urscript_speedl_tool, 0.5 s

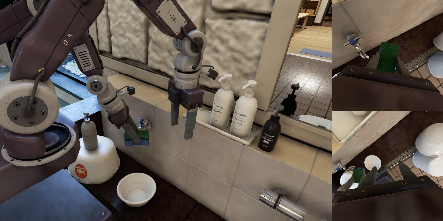R 64 389 573, 0 100 -1, 49 0 -87, 70. L -91 526 710, 48 88 8, 16 1 -99, 47. Camera 851, 2 50 87, 100 -4 0

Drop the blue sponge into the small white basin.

speedl(in_tool([0.000, 0.000, 0.000, 0.00, 0.00, 0.00]), a=5) # right
rq_move(93) # right
speedl(in_tool([-0.140, 0.032, 0.188, -0.03, 0.02, 0.05]), a=5) # left
rq_move(150) # left
